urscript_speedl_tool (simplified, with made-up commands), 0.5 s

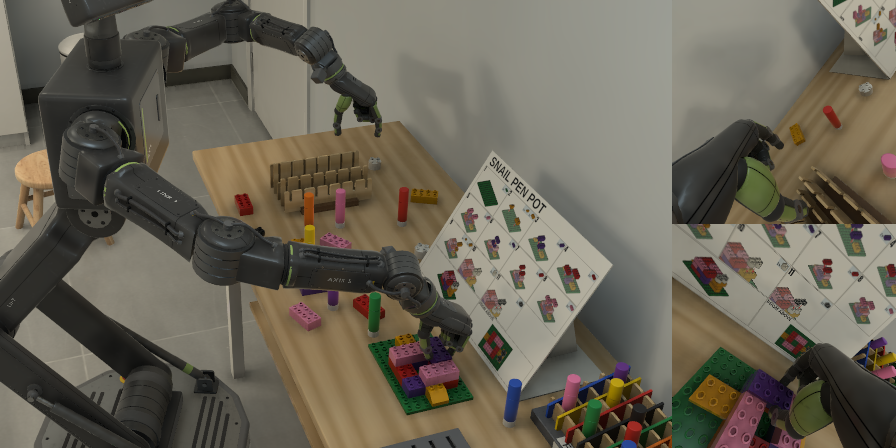R 206 1092 1274, -5 100 -2, 95 5 32, 16, tips 14 25 124, 15 67 125, 6 45 63, -10 43 56, -22 42 51. L 65 960 1882, -1 100 0, -100 -1 5, 50, tips 15 -3 125, 15 -92 125, 7 -44 74, -10 -41 66, -21 -39 60. Base. Camera 1143, 1 54 84, 100 -2 0

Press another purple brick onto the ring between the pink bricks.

right: speedl(in_tool([0.000, 0.002, 0.001, -0.07, -0.01, 0.00]), a=5)
right: rq_move(254)
right: set_thumb([0.000, -0.002, 0.002])
right: set_index([0.000, 0.000, 0.000])
right: set_middle([0.000, 0.000, 0.000])
right: set_ring([0.000, 0.000, 0.000])
right: set_little([0.000, 0.000, 0.000])
left: speedl(in_tool([0.001, 0.000, 0.000, 0.00, 0.00, 0.00]), a=5)
left: rq_move(122)
left: set_thumb([0.000, 0.000, 0.000])
left: set_index([0.000, 0.000, 0.000])
left: set_middle([0.000, 0.000, 0.000])
left: set_ring([0.000, 0.000, 0.000])
left: set_little([0.000, 0.000, 0.000])
set_base([0.000, 0.000, 0.000])
